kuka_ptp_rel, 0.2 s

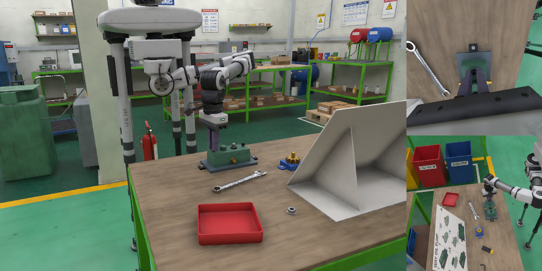R joints -80 101 88 130 80 84 -149, 594 94 75, 0 0 -100, -98 -18 0, 12. Torso joints 627. Base. Camera 1435 -237 414, -90 31 -31, 34 94 -3

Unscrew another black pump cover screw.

PTP_REL {A1 0.02, A2 0.94, A3 0.36, A4 0.26, A5 -0.07, A6 -0.74, A7 -9.32}
GRIP(26.9)
